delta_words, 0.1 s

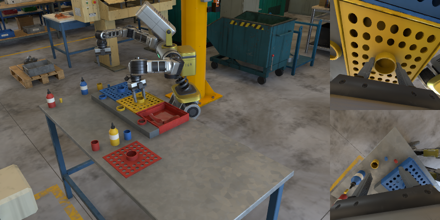R -463 714 2066, 0 100 0, 99 0 16, 75. L -195 842 1730, 11 98 -13, 77 0 64, 57. Base. Camera 904, -2 47 88, 100 4 0

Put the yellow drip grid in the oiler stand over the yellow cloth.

R right 0 L down 1 open 10 B500500500
